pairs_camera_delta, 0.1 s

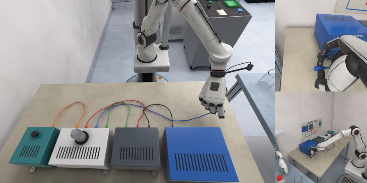R 424 109 674, 38 73 57, -57 67 -47, 0, tips 22 52 154, 35 78 155, 9 64 90, -14 61 80, -31 59 73. Base. Camera 1564, -6 -58 -81

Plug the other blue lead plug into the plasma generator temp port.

position x=-31 y=+1 z=-4 rotation rx=+0.5 ry=+4.1 rz=+8.0 grip=+1 thumb thumb_x=+5 thumb_y=+17 thumb_z=-9 index index_x=-5 index_y=-15 index_z=-8 middle middle_x=+0 middle_y=+0 middle_z=+0 ring ring_x=+0 ring_y=+0 ring_z=+0 little little_x=+1 little_y=+0 little_z=+0
